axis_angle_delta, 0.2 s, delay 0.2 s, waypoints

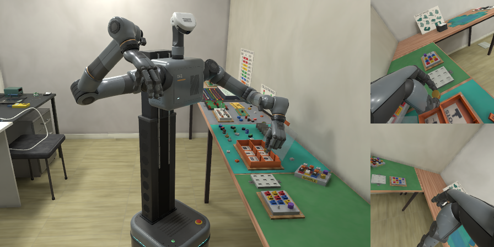R 352 -459 434, 0 0 -100, 100 0 0, 96, tips 17 -13 122, 29 106 123, 6 107 125, -18 107 121. L 565 87 109, -23 -15 -96, -74 66 8, 7, tips 17 -30 124, 25 -61 125, 6 -45 68, -13 -42 60. Base. Camera 1066 -1040 644, -64 69 -34, 73 68 2

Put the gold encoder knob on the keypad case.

right position: -0.1 -0.1 0.0
left position: 0.0 -0.1 0.1; rotation: 0.36 -0.23 0.90 0.3; gripper: 0.0; thumb: 0.2 -0.4 0.0; index: 0.0 0.4 -0.1; middle: 0.0 0.0 0.0; ring: 0.0 0.0 -0.1
base: 8.3 -0.8 -12.1
